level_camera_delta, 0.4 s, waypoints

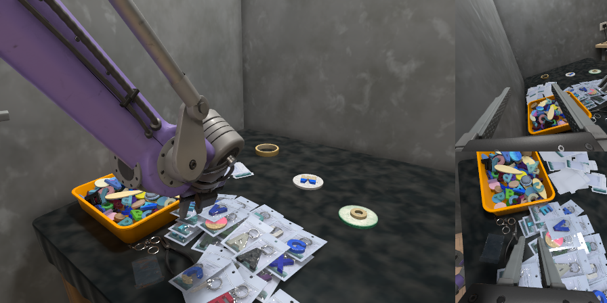R -91 345 526, -26 82 51, 88 -1 47, 23. L -465 127 583, 69 8 71, 69 21 -69, 80. Camera 451, -2 38 92, 100 4 0

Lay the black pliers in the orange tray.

R463527473498487499500 L500500500
